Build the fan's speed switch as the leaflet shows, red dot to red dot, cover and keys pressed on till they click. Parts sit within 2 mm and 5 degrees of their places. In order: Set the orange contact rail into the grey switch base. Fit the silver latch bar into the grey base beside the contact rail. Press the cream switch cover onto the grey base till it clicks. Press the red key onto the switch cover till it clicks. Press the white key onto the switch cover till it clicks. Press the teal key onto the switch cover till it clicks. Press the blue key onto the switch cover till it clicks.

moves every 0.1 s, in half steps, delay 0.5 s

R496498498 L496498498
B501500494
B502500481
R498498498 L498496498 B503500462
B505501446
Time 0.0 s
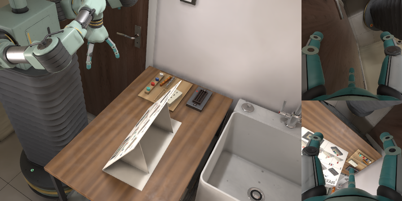C545 R452674493500600500537500593142t500418647i571541647m429541647e427630430 L443677620500600500463500407142t500582647i571459647m429459647e477632562

B506501436
B507501434
B506500438
B505500450
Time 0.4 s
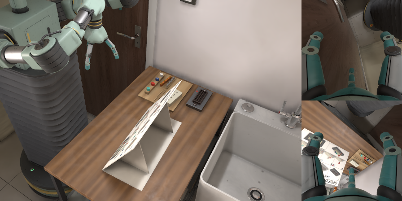C545 R451674489500600500542500591142t500418647i571541647m429541647e423630426 L448678616500600500458500409142t500582647i571459647m429459647e480632556

B503500468
B501500485
B500501490
B500503483
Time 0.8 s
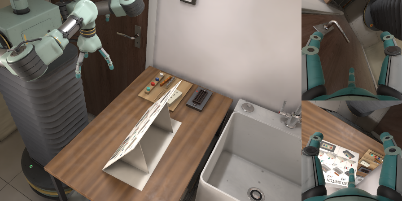C545 R447674474500600500556500583142t500418647i571541647m429541647e411630418 L464677600500600500444500417142t500582647i571459647m429459647e485632539

B500506470
B500508457
B500510446
B500511437
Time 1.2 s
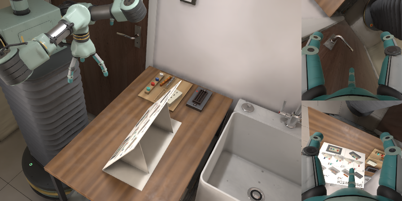C545 R443674467500600500563500578142t500418647i571541647m429541647e400630413 L471677591500600500438500422142t500582647i571459647m429459647e487632525

B500512430
B501513423
B501515419
B500515417
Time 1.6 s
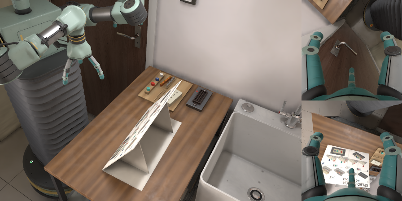C545 R439674462500600500570500572142t500418647i571541647m429541647e394630412 L478677583500600500431500428142t500582647i571459647m429459647e488632518

B500515417
B501514418
B501514421
B500513427
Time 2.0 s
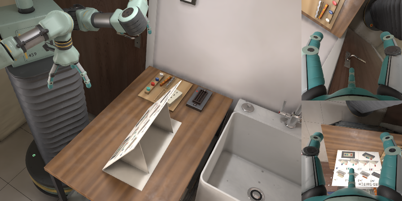C545 R427674451500600500584500554142t500418647i571541647m429541647e370630413 L493677559500600500416500446142t500582647i571459647m429459647e488632492

B500511435
B500510444
B500508454
B500506465
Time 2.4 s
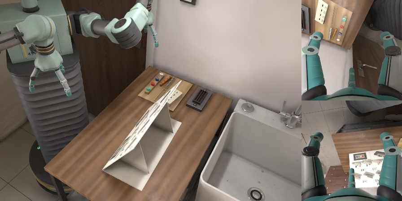C545 R413674443500600500594500533142t500418647i571541647m429541647e348630419 L502677533500600500406500467142t500582647i571459647m429459647e481632469

B500504477
B500502489
hold
hold
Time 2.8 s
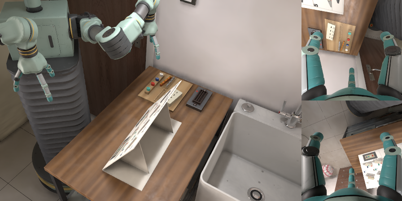C545 R403674439500600500598500518142t500418647i571541647m429541647e337630425 L504677515500600500402500481142t500582647i571459647m429459647e475632456

hold
hold
hold
L511516513500518500500t500495500i496503500m504503500
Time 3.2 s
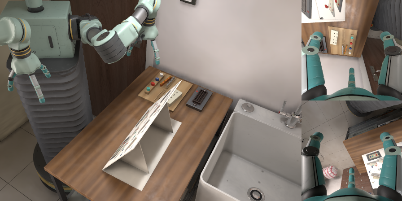C545 R399674438500600500599500513142t500418647i571541647m429541647e331630429 L505677508500600500401500487142t500582647i571459647m429459647e471632450

L525538525500538500500
L540562539500562500500t500495500i496502500m504502500
L550574546500574500500t500497500i496502500m504502500
L557580550500582500500t500497500i496502500m504502500
L557582553500584500500t500497500
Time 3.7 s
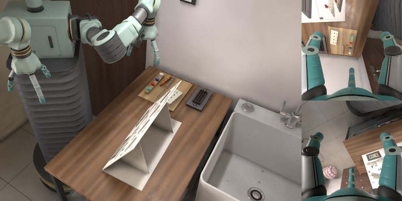C545 R399674438500600500599500513142t500418647i571541647m429541647e331630429 L505678508500600500401500489142t500581647i570460647m430460647e472632450

L556584552498586499500t500499500i499500500m501500500
L556584552499586497500t500492502i488507502m512507502
L556584552499584497500t500499500i499500500m501500500e562522544
L556582552501584498500t500492501i490506501m510506501
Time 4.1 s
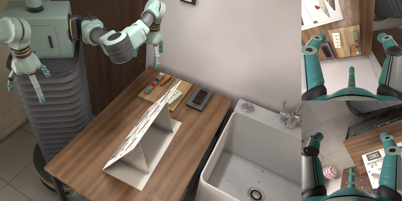C545 R399674438500600500599500513142t500418647i571541647m429541647e331630429 L512688514500600500403500522133t500575647i565463647m435463647e479634453

L557582550501584498500t500503499i505497499m495497499
L557582550501586498500t500503499i505497499m495497499
L557584550499584497500
L554584551498582499500
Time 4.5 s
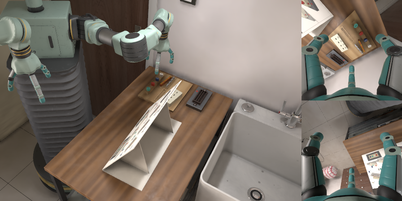C545 R399674438500600500599500513142t500418647i571541647m429541647e331630429 L523705524499600500430500572118t500569648i557467648m443467648e495639462

L550584546498574499500
L542580540501562498500
L529574526501544498500
L514562515501526498500
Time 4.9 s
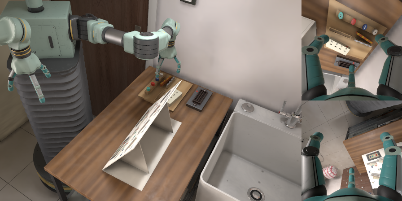C545 R399674438500600500599500513142t500418647i571541647m429541647e331630429 L532718532499600500468500595124t500571647i560465647m440465647e503642470

L505538507
L498516503
hold
hold
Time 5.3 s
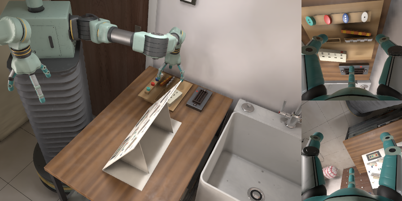C545 R399674438500600500599500513142t500418647i571541647m429541647e331630429 L542735540499600500513500599127t500572647i562464647m438464647e514650482

hold
hold
hold
hold
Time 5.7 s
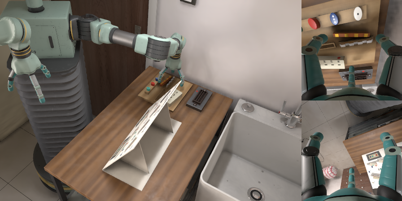C545 R399674438500600500599500513142t500418647i571541647m429541647e331630429 L543740541499600500518500598127t500572647i562464647m438464647e515653484

L496494503
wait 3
L497512501
L498528499
L498542499501500498500
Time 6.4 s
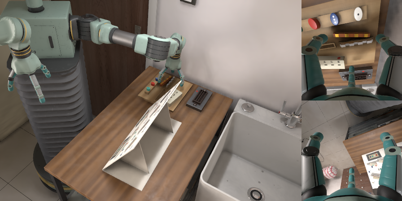C545 R399674438500600500599500513142t500418647i571541647m429541647e331630429 L542740541500600500518500598127t500572647i562464647m438464647e515653483

L499542502
L498528503
hold
hold
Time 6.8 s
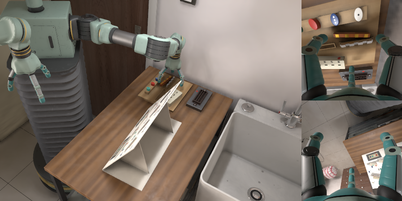C545 R399674438500600500599500513142t500418647i571541647m429541647e331630429 L542742540499600500518500598127t500572647i562464647m438464647e515654484

Lt500494500i497502500m503502500
Lt500486500i491506500m509506500
Li491506500m509506500
L497498501i491505500m509505500
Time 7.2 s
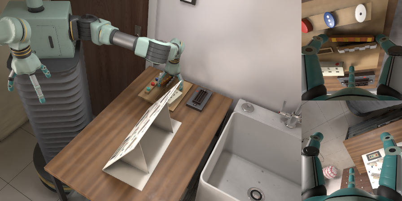C545 R399674438500600500599500513142t500418647i571541647m429541647e331630429 L542748541500600500518500598127t500572647i562464647m438464647e515657484

Lt500505500i498502500m500499500
Lt500501501i494506501m503501501
Lt500498501i495507501m503502501
L496496503t500492501i493507501m507504500
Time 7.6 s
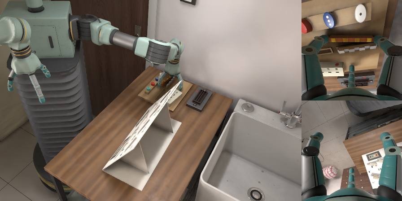C545 R399674438500600500599500513142t500418647i571541647m429541647e331630429 L542748541500600500518500598114t500563647i557467647m444468647e515658484

L495498504t500491500m506504499
L495498504t500491500
Lt500493500i494508500
Li494509500
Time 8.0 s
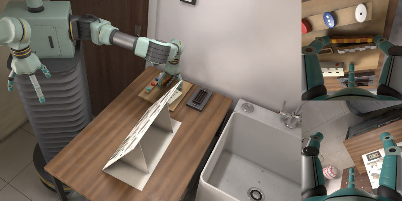C545 R399674438500600500599500513142t500418647i571541647m429541647e331630429 L542748540500600501518499598110t500566647i555467647m448470647e515658484

hold
hold
L496476503
L500454500i494510501
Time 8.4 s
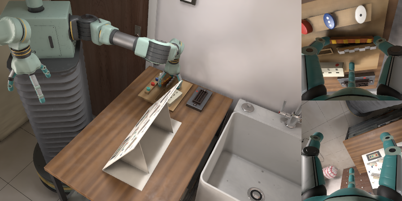C545 R399674438500600500599500513142t500418647i571541647m429541647e331630429 L542748541500600501518499598104t500564647i554466647m455474647e515658484

L515432490
L535426478500498500500
L564442460500496500500
L584466444500492500500
L598488436500492500500
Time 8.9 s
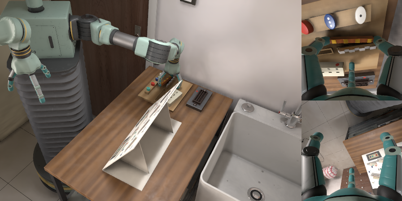C545 R399674438500600500599500513142t500418647i571541647m429541647e331630429 L542746541500600500518500598104t500564647i554467646m455474647e515657484

L602496433501490498500
L603496434499492497500
L602496433499492497500
L602496433498492499500
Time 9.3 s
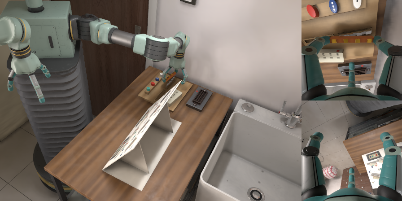C545 R399674438500600500599500513142t500418647i571541647m429541647e331630429 L549736536500600500516500599104t500564647i555468646m455474647e513652482

L599498434498490499500
L594504438
L583512446499492497500
L559524460
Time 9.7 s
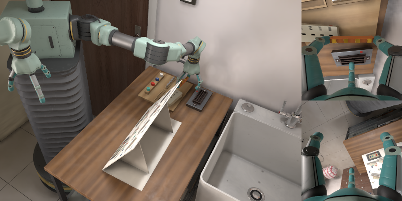C545 R399674438500600500599500513142t500418647i571541647m429541647e331630429 L567735525500600501511499599104t500564647i555468646m455474647e514657481

L536530477
L515524490
hold
hold
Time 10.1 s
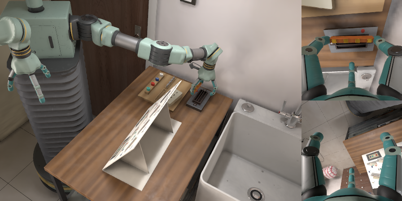C545 R399674438500600500599500513142t500418647i571541647m429541647e331630429 L586736512500600501506499600104t500564647i555468646m455474647e520665493

hold
hold
hold
hold
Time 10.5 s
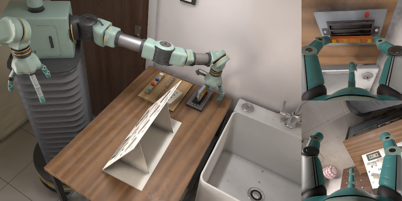C545 R399674438500600500599500513142t500418647i571541647m429541647e330630429 L591741509500600501504499600104t500564647i555468646m455474647e522669500

hold
L495496504
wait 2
L495496502
hold
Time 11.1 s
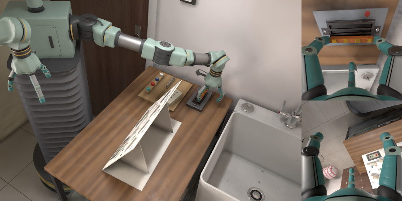C545 R399674438500600500599500513142t500418647i571541647m429541647e331630429 L591741509501600501505499600104t500564647i555468646m455474647e522670500

hold
L496500500500496500500
L494504499500494500500
L494510499
L495510502
L496508503
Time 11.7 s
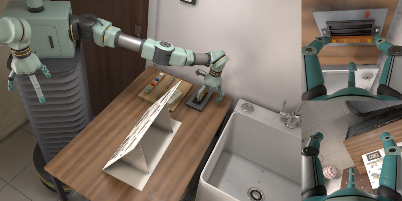C545 R399674438500600500599500513142t500418647i571541647m429541647e330630429 L591741509501600501504499600104t500564647i555468646m455474647e522670500

L496502503
hold
hold
hold
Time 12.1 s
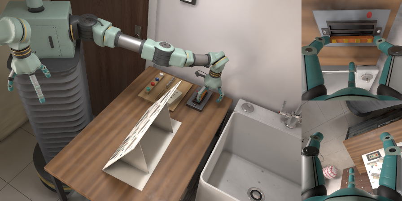C545 R399674438500600500599500513142t500418647i571541647m429541647e330630429 L591743509500600501502499600104t500564647i555468646m455474647e522671499

hold
L495494502
hold
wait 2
L495498502
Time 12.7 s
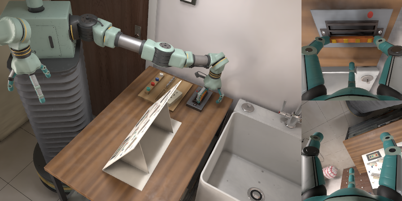C545 R399674438500600500599500513142t500418647i571541647m429541647e330630429 L591744509500600501502499600104t500564647i555468646m455474647e522672500

L495502502t499495500i495507500
Lt500498500i498502500
Lt500501500i501500500m499500500
L496498503t500502500i502499500m498499500
Lt500503500i503498500m496498500
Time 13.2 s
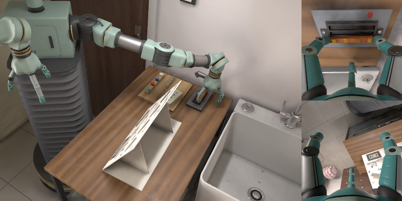C545 R399674438500600500599500513142t500418647i571541647m429541647e330630429 L591744509501600501502499600104t500565646i555468647m455474647e522671500

Lt500504500i504498500m495497500
Lt500509500i511494500m485491500
Lt500505500i508496500
Lt500501500i503499500
